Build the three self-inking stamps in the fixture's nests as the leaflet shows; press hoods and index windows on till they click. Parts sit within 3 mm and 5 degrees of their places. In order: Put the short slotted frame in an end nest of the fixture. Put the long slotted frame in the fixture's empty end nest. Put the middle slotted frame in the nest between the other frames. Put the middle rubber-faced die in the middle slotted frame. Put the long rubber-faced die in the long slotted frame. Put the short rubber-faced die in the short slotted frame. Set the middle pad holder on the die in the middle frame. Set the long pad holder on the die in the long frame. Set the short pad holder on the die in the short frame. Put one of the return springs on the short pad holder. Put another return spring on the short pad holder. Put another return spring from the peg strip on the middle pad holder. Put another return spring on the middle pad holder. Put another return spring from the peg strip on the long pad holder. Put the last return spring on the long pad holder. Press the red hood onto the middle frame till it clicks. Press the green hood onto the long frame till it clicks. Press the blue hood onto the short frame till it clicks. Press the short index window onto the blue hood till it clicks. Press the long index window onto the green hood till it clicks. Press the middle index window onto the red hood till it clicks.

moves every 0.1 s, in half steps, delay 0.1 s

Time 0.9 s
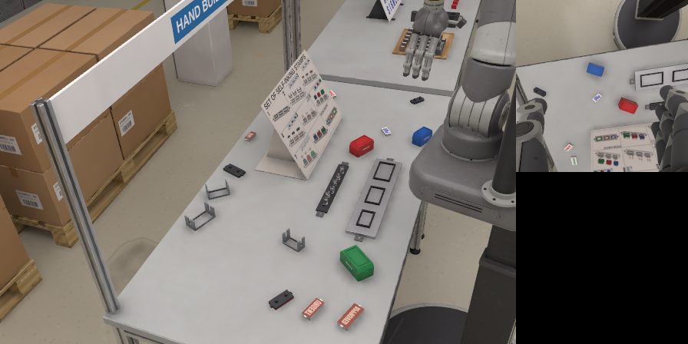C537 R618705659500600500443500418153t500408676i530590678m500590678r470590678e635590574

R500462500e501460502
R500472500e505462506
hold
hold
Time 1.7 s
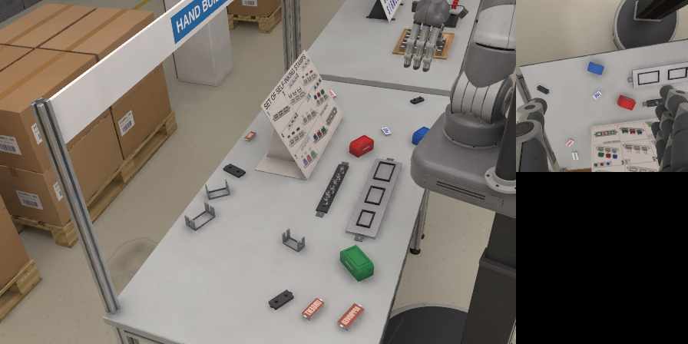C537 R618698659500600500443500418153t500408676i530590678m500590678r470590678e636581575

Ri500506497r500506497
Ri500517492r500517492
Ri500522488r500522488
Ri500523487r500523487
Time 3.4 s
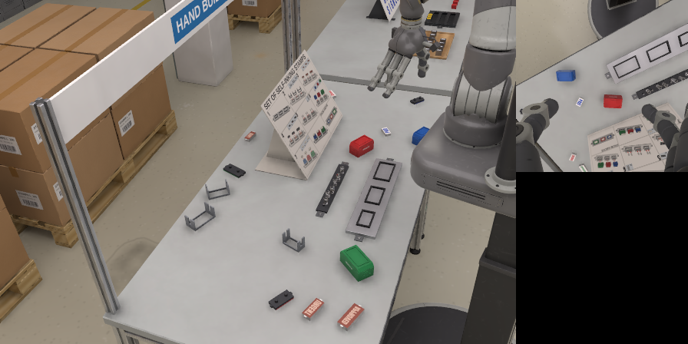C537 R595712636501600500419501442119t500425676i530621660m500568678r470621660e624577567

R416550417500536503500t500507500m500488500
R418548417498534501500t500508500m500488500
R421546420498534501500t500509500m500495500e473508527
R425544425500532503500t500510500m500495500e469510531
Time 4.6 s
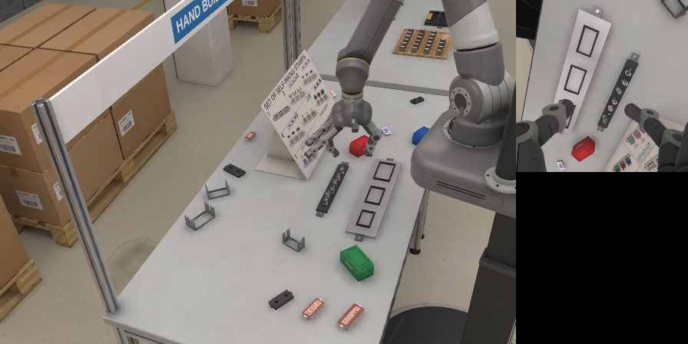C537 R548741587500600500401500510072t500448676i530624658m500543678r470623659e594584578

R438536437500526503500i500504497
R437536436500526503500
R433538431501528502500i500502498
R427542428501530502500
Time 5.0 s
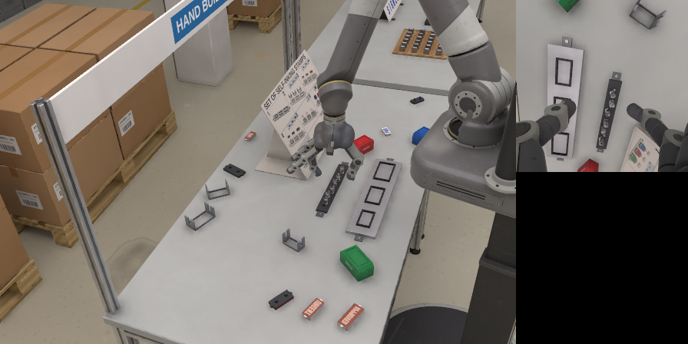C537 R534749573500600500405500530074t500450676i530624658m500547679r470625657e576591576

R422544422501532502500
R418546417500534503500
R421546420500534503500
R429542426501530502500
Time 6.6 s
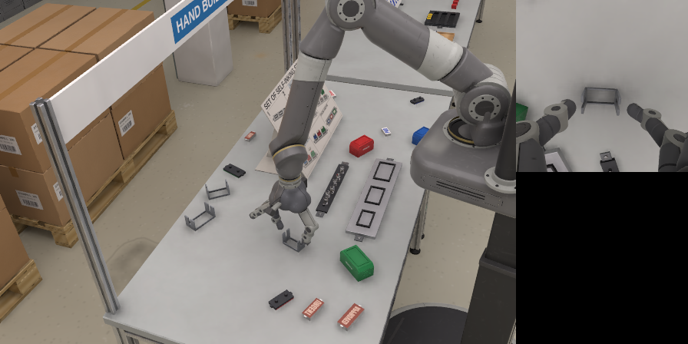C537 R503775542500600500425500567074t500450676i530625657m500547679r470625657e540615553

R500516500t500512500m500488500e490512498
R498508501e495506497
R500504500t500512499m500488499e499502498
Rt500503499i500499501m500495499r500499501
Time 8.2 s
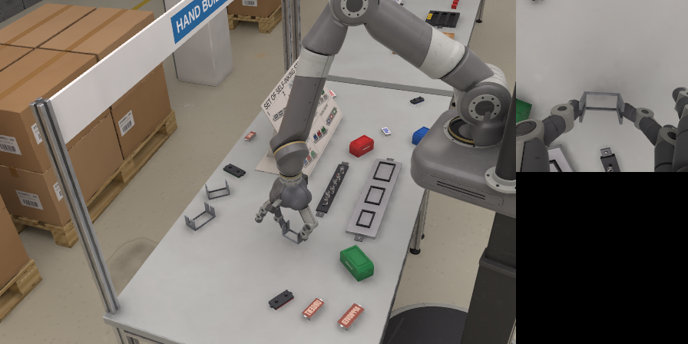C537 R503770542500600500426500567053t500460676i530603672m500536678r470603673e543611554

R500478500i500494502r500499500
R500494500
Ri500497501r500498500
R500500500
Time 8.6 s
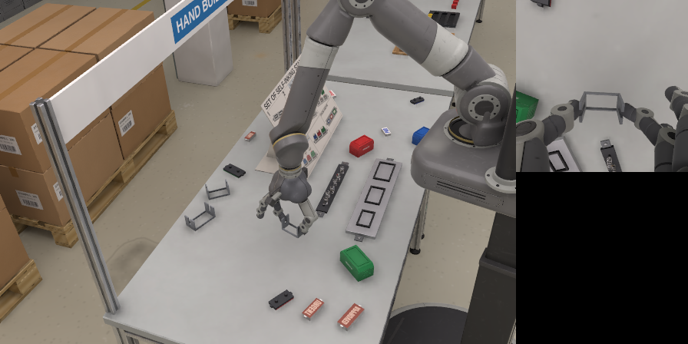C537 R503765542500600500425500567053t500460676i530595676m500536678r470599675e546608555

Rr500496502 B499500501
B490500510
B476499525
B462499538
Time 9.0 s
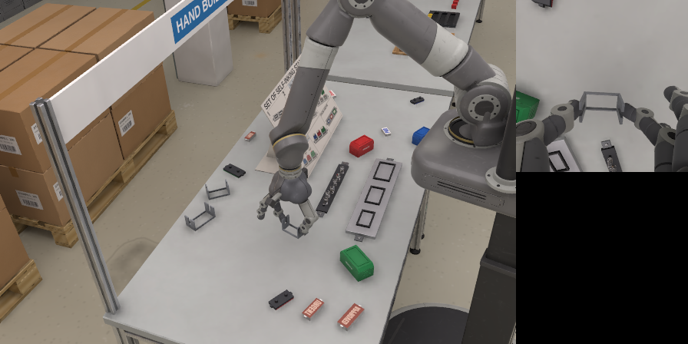C537 R504766540500600500425500566053t500460676i530595676m500536678r470596676e547608553

R506496492 B454498544
B455498545
B465499536
B480500519
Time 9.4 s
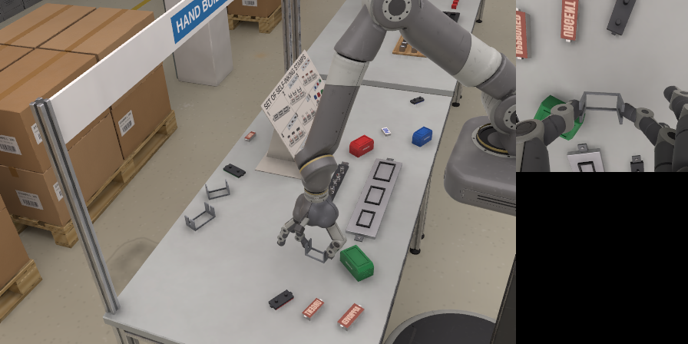C537 R521765513500600500417500556053t500460676i530595676m500536678r470595677e561608533

hold
R495502507
hold
hold
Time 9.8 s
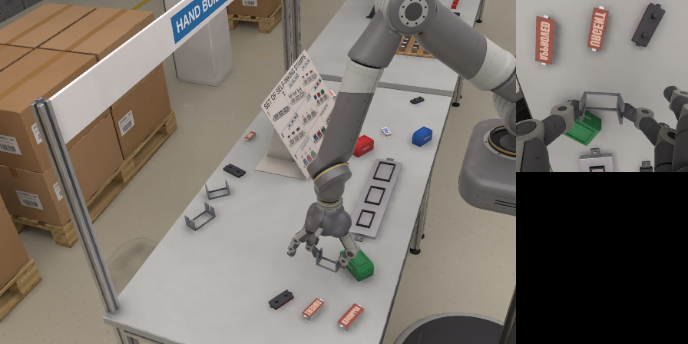C537 R525765508500600500415500553053t500460676i530595676m500536678r470595677e565608527

hold
hold
hold
R506490508500508500500
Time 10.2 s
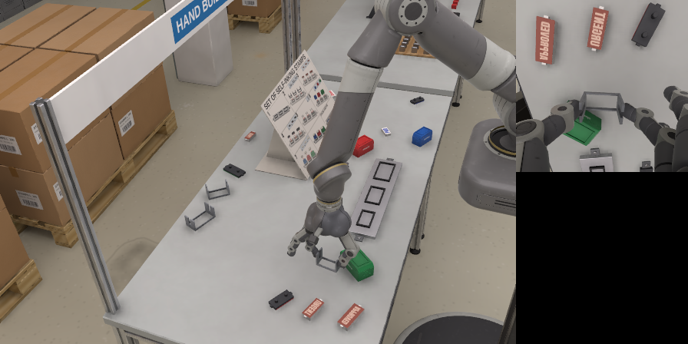C537 R525765508500600500415500553053t500460676i530595676m500536678r470595677e565608528

R514480520500520500500
R529478548500536500500
R544484575500552500500
R555492592500562500500
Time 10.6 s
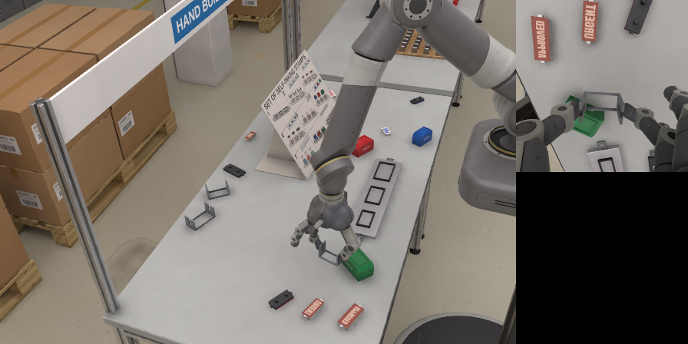C537 R529762513500600500424500565053t500460676i530595676m500536678r470595677e569604529

R562498600500568500500
R563500601500570500500
R561500602500568500500
R563504604500568500500
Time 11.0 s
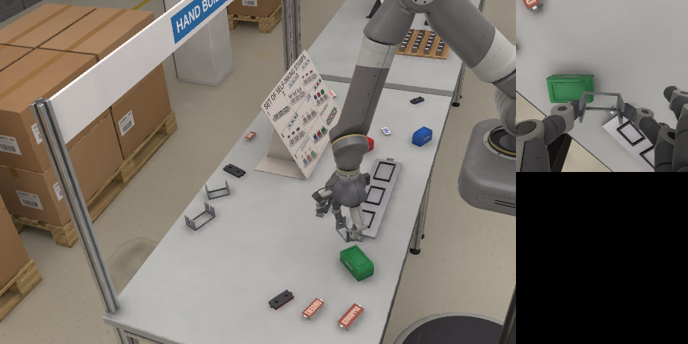C537 R541761534500600500466500594053t500460676i530595676m500536678r470595677e575599537

R560510601502568499500
R557522591502564499500
R548532577502556499500
R531534550502540499500
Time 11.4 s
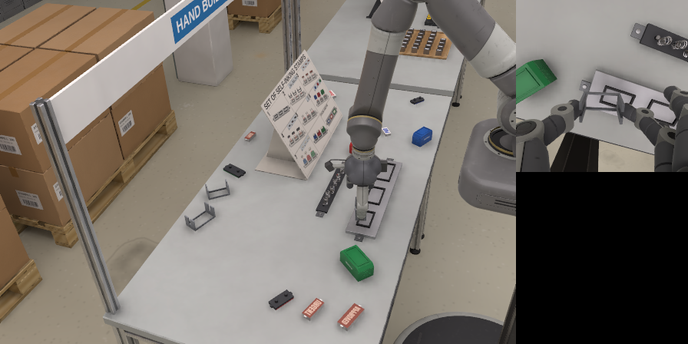C537 R554764556500600500518500598053t500460676i530595676m500536678r470595677e578599549

R513530523500524500500
R505516506501512502500
R500504500
hold
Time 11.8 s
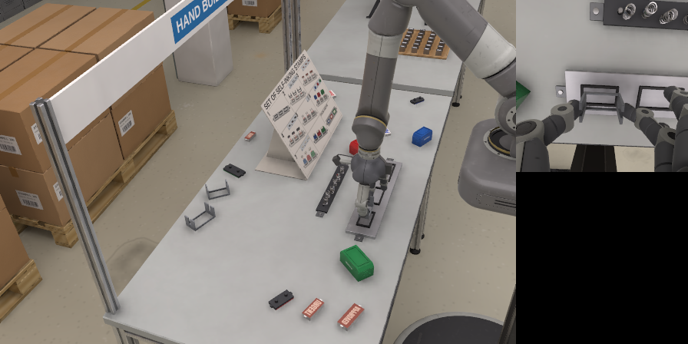C537 R559770563500600500539500592053t500460676i530595676m500536678r470595677e576603556

hold
R500514497
R501526494
R502526496498502501500
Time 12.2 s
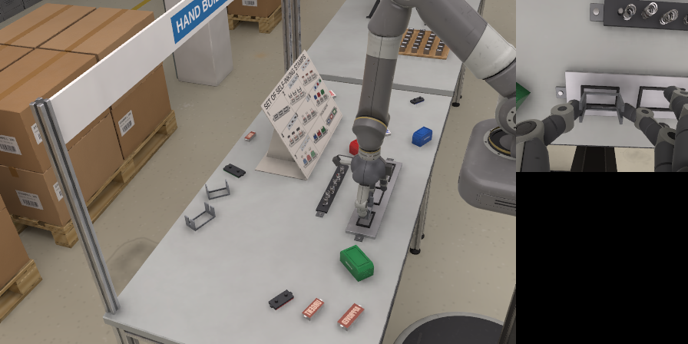C537 R559771563500600500539500592053t500460676i530595676m500536678r470595677e574604556

R500518500
R500512500
R499508498
hold
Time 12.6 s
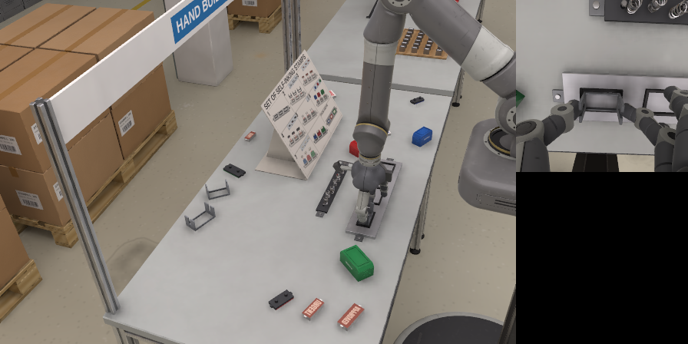C537 R559775563500600500540501592053t500460676i530595676m500536678r470595677e572608558

hold
hold
hold
R500500500t500508498m500489498
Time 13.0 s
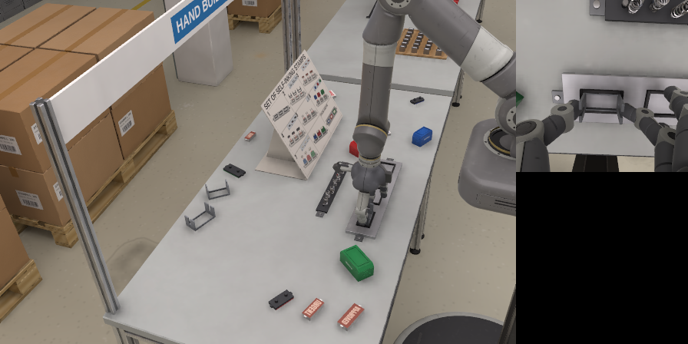C537 R559776562499600500540501592053t500460676i530595676m500536678r470595677e571609558

Rt500503500m500496500
Rt500499500m500501500
Rt500498500m500502500
Rt500496500m500503500
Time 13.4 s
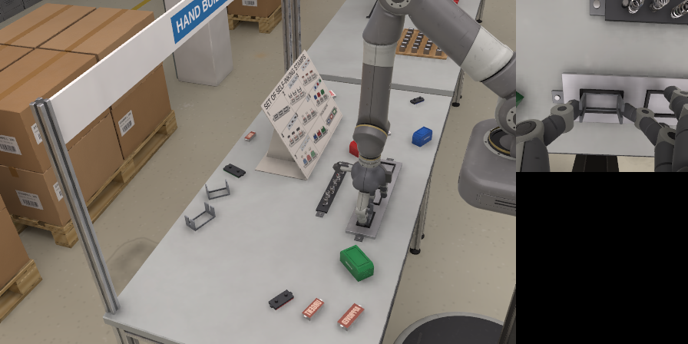C537 R559776562499600500539501592055t500459676i530595676m500537678r470595677e571609558

Rt500496500m500504500
Rt500493500i500514493m500507500r500515492
Rt500496500i500517491r500522487
Ri500521488m500504500r500522486
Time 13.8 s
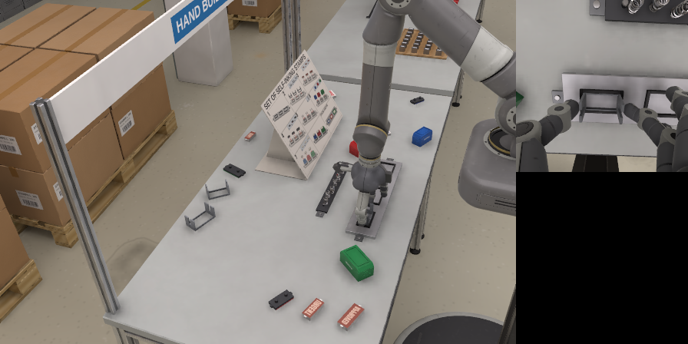C537 R559776563499600500540501592066t500454676i530601673m500543678r470601673e571609558

Ri500518488r500515489
R500498500i500513490r500510492
R500484500i500507494r500507494
R496468501t500496500i500504496m500504500
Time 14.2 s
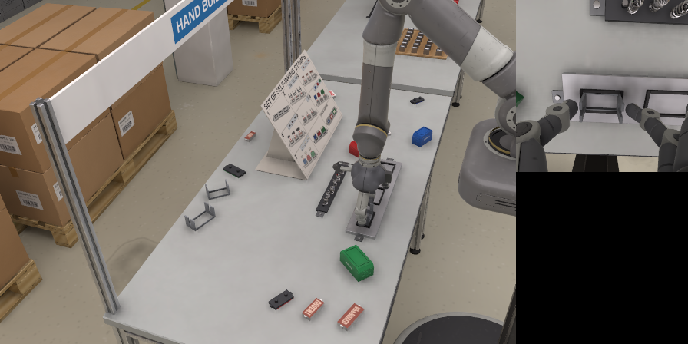C537 R559775562500600500540501592069t500453676i530621660m500545678r470621660e571609558

R473450504500506500500t500487500i500504496m500512500
R445440509500512500500t500485500i500504496m500514500e529462476
R412454516500516500500i500503497r500501499e509484480
R384478520499518498500e479512484
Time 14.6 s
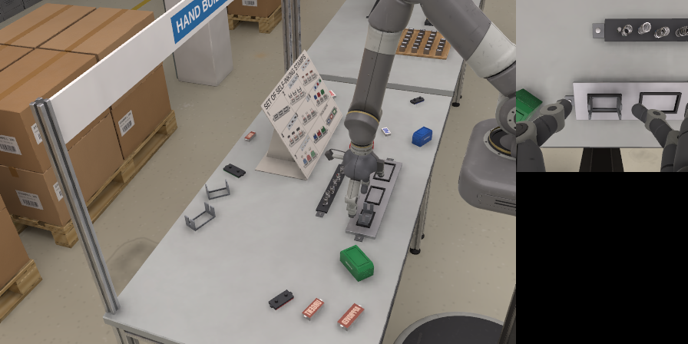C537 R550764564499600500545500589091t500442676i530621660m500556678r470624657e577601554

R373494522499520498500e460532486
R373498522500520500500i500503497e456540487
R376498522501520502500e455546490
R378500525501518502500e454552494
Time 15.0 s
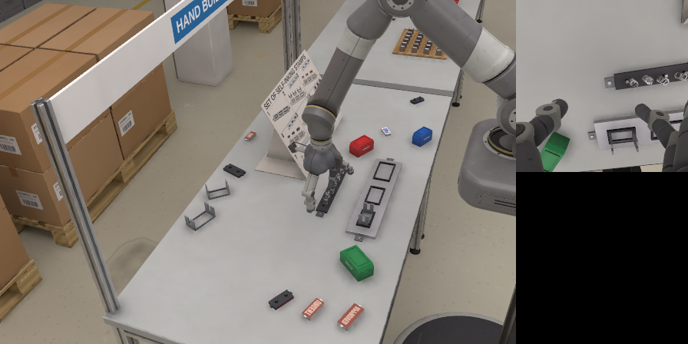C537 R522763568500600499558500581098t500438676i530620661m500559678r470625657e570607551

R378502531500518500500i500503497e453558497
R378500538501520502500e454566501
R383500550501520502500i500503497
R393500562501518502500i500503497
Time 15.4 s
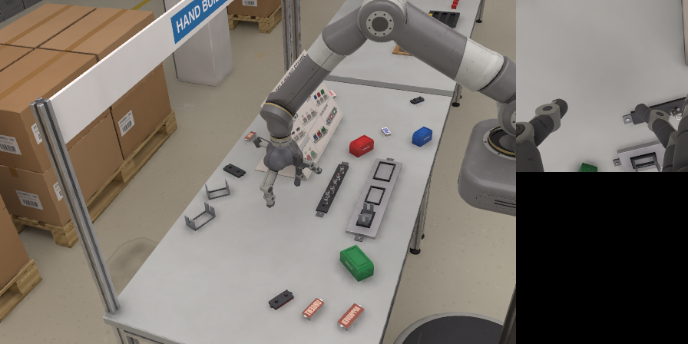C537 R496763576501600500570499571098t500438676i530618663m500559678r470625657e559620550

R409504572500518503500i500503497
R427508575500516503500
R455514555503512503500
R476520530503506503500
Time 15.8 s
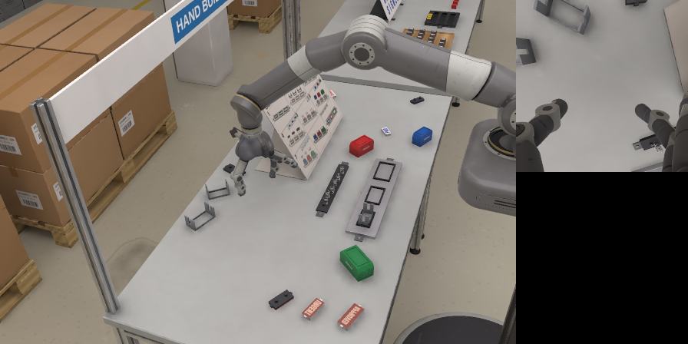C537 R477764591501600500579499562098t500438676i530616665m500559678r470625657e552639555

R490512510i500506495
R498504504
hold
Ri500505496
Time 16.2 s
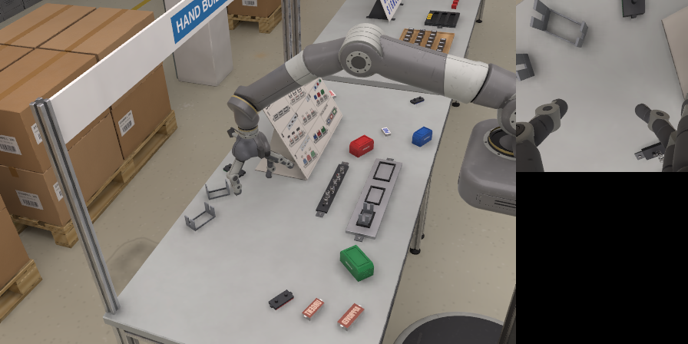C537 R475767593501600500580499560098t500438676i530618663m500559678r470625657e550645557

Ri500505496 B501500501
R500500500500502500500i500505496 B509500506
Ri500504496 B523500516
B537501524
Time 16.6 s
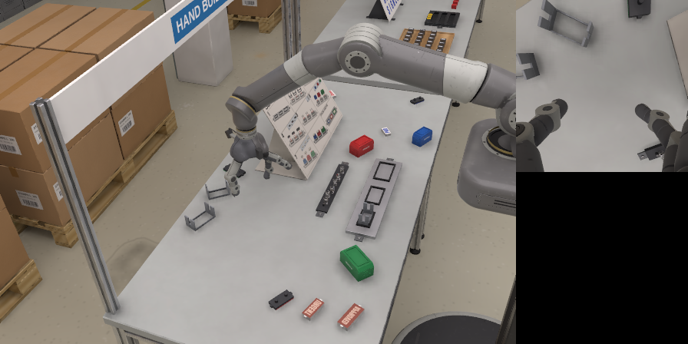C537 R472766590500600500579500561098t500438676i530622659m500559678r470625657e549645556

R493504498 B547501529
B552501532
B551501533
B543501530
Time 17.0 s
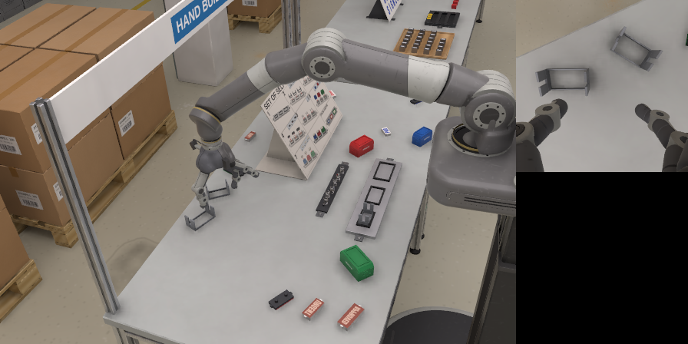C537 R445766580500600500573500569098t500438676i530624657m500559678r470625657e528644553

B531500522
B516500511
R507496505
hold
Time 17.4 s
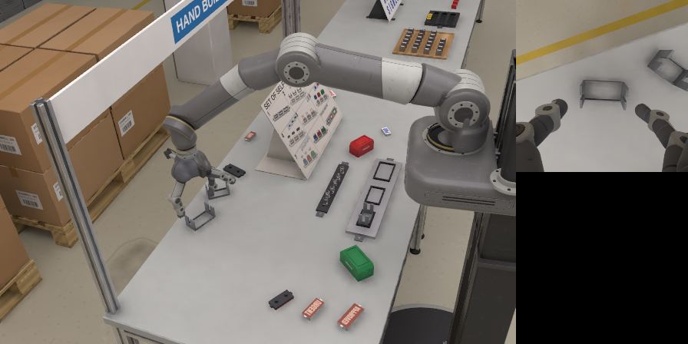C537 R432767573501600501569499572098t500438676i530624657m500559678r470625657e513645550

hold
hold
hold
hold
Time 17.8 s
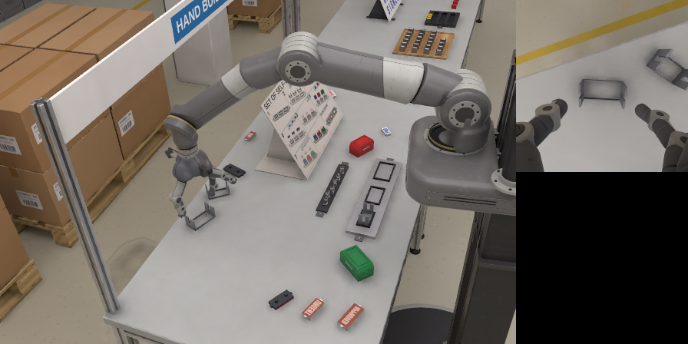C537 R432767573500600500569499573098t500438676i530624657m500559678r470625657e513644550

hold
hold
hold
R501518504
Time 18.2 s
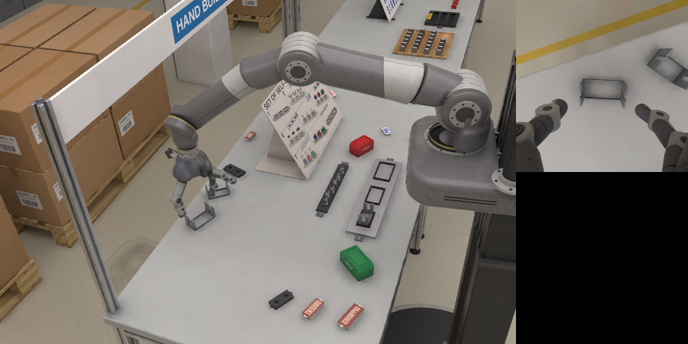C537 R432766573500600500569500573098t500438676i530624657m500559678r470625657e513644550

R501538507
R501544507500502500500
R500538503
R501530502
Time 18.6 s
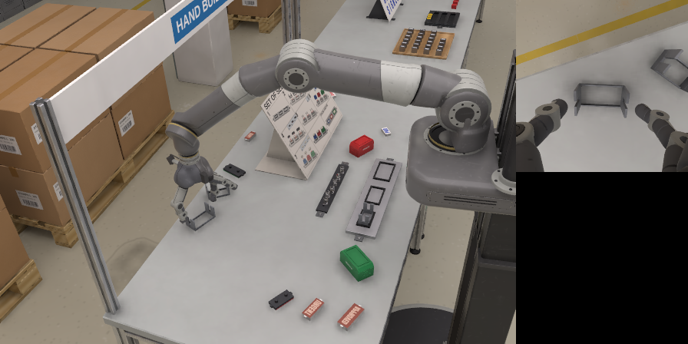C537 R432774574500600500569499572098t500438676i530624657m500559678r470625657e512649551

R502524499t500504500m500496500
R500516500t500512500m500488500
R500510500
Rm500489500
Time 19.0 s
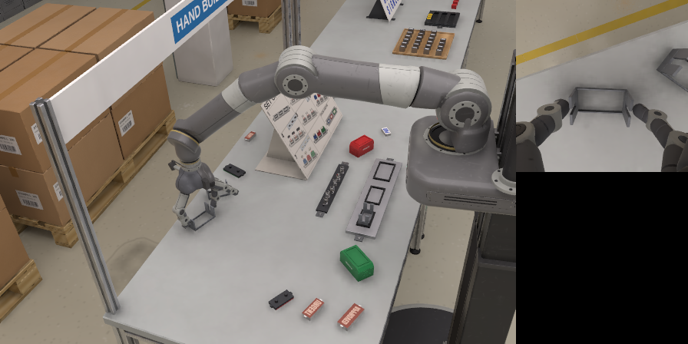C537 R433779574500600500569499572086t500443676i530624657m500553678r470625657e511653551

Rt500494500m500499500
R500500500t500497500i500499501m500494500r500498502
Rt500502500i500494505m500488499r500494505
Rt500510499i500493506m500483497r500493506
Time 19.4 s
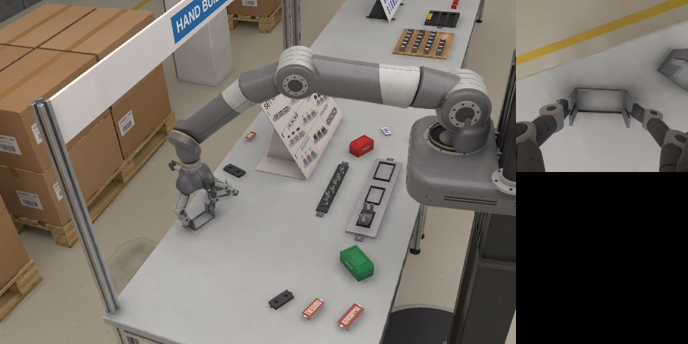C537 R433779574500600500569500572082t500443676i530624657m500548678r470624657e511654551

Ri500492506m500485498r500492506
Rt500512499i500492506m500485498r500492506
R500498500i500492506m500485498r500492506
R500494500i500492505m500484498r500492505
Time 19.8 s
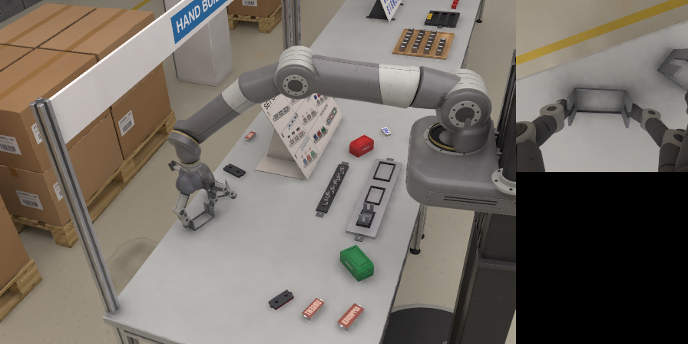C537 R433779574500600500569500572079t500444676i530615665m500546678r470615665e511654551

R500482500i500492505r500492505
R506468501500498500500i500492505r500492505
R535454505500496500500i500492505r500492505
R567448509500494500500i500492505r500492505
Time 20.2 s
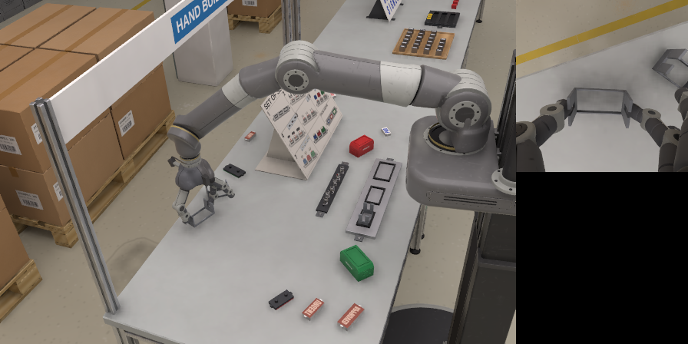C537 R434774574500600501568500573079t500444676i530605671m500546678r470605671e512650551

R597456514500494500500i500492504r500491504
R614474515500494497500
R622490516500494497500
R622496516500492497500i500497501r500498501
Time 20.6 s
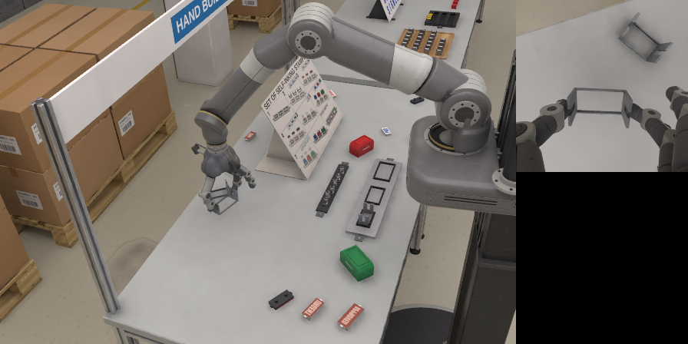C537 R456766577499600501565500576079t500444676i530597675m500546678r470595676e519628552

R623498517499492498500e544442531
R622498519499492498500e545448536
R620500520500494497500e544454531
R620500520500494497500
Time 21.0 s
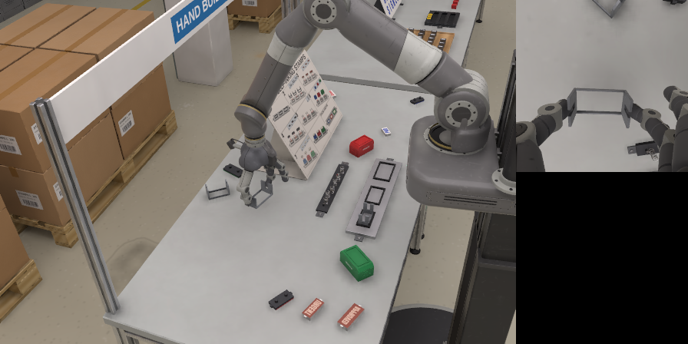C537 R483766581499600501560500580078t500445676i530594676m500546678r470594676e530614558

R620500526500492497500
R621500530499492498500
R618500533499494498500
R616500537500494497500
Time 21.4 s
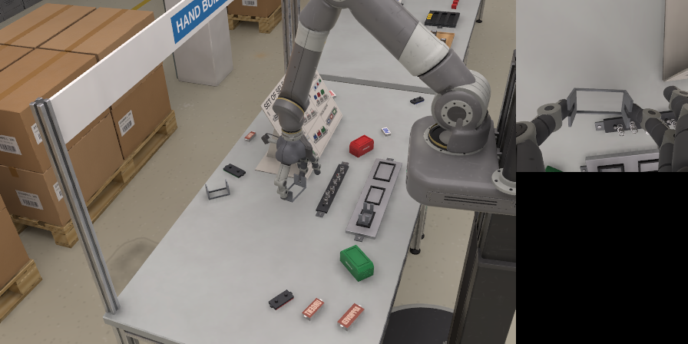C537 R510766587499600501555500583079t500445676i530594676m500546678r470594676e540606566

R616498539500492497500
R615500542499492498500
R613500549499492498500
R612500550500494497500
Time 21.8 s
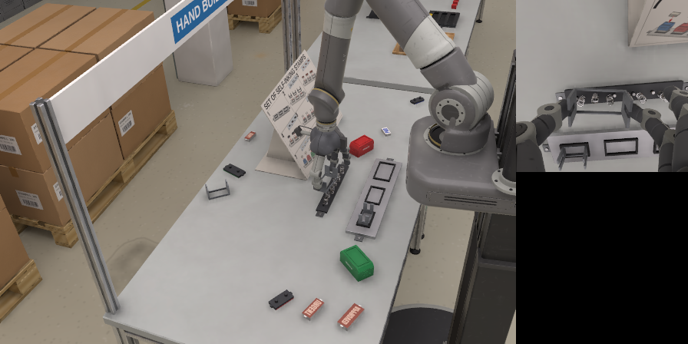C537 R535766596500600501550500587079t500445676i530594676m500546678r470594676e552601578

R612498550500494497500
R612498550500494500500
R611500553500494500500
R611502553500492497500
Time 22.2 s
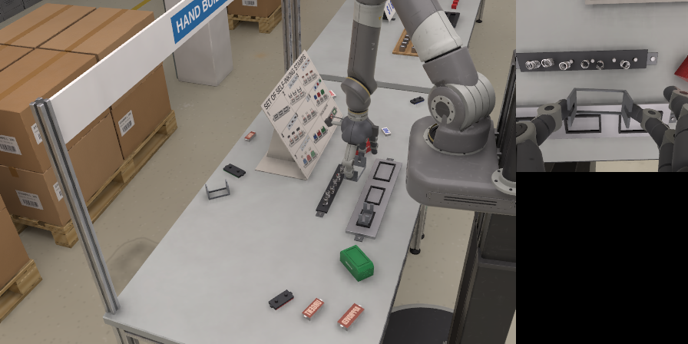C537 R560765608500600501545499589079t500445676i530594676m500546678r470594676e568599590

R600504549500492497500
R588508541500494500500
R563516529
R534518516502498499500
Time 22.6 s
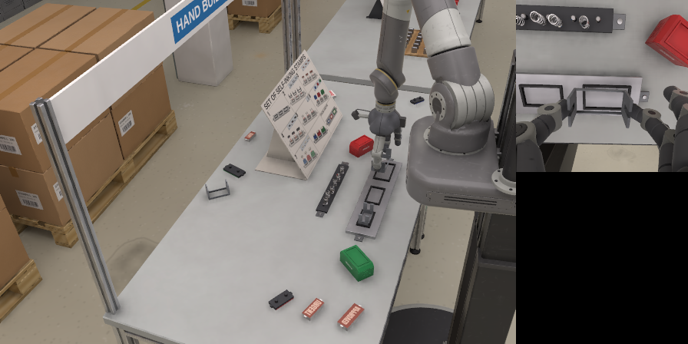C537 R581767618500600500540500591079t500445676i530594676m500546678r470594676e586600600

R511512507
hold
hold
hold
